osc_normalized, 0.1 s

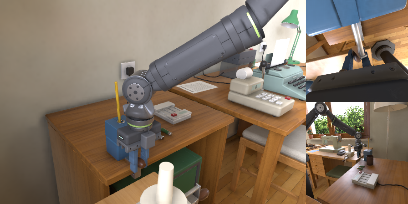R 564 376 774, 0 0 -100, 1 -100 0, 24. Camera 164 693 1169, 69 -62 -38, -65 -76 4

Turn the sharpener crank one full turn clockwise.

[0.000, 0.045, 0.050, 0.000, 0.000, 0.000, 0.59]
